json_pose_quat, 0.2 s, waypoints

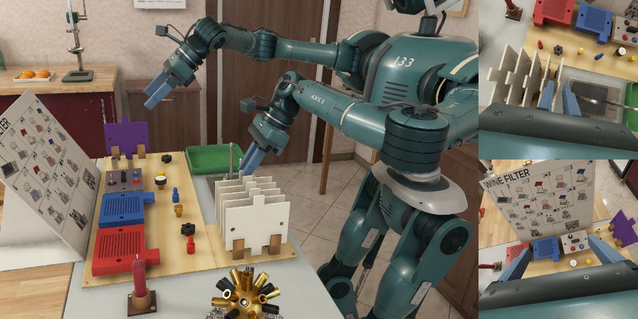R 690 -95 270, 71 0 -70, 0 -100 0, 110. L 495 93 146, 49 0 -87, 1 -100 0, 18. Base. Camera 697 840 522, -22 -88 -41, -97 23 2
{"right": {"position": [0.690, -0.095, 0.270], "rotation": [0.001, 0.922, -0.002, 0.387], "gripper": 0.110}, "left": {"position": [0.495, 0.093, 0.146], "rotation": [0.000, 0.967, 0.005, 0.255], "gripper": 0.018}, "base": [0.000, 0.000, 0.000]}

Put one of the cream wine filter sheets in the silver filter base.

{"right": {"position": [0.690, -0.094, 0.270], "rotation": [0.001, 0.919, -0.002, 0.393]}, "left": {"position": [0.495, 0.093, 0.142], "rotation": [0.000, 0.967, 0.006, 0.255]}}
